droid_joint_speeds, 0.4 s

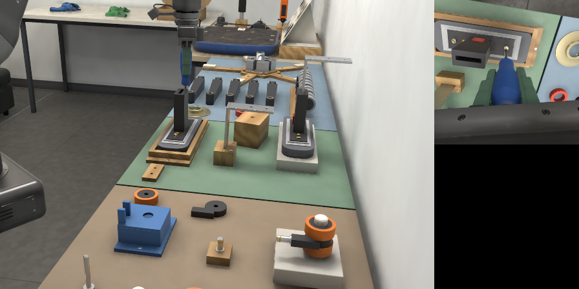R joints -3 43 67 0 70 -136, 642 -35 952, 0 0 -100, 66 75 0, 27. Torso joints 414. Base. Camera -200 -957 1267, 67 63 -40, 70 -72 3

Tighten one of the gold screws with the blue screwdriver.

[0.00, 0.00, 0.00, 0.00, 0.00, -0.05, 1.00, 0.000, 0.000, 0.000, 0.000]
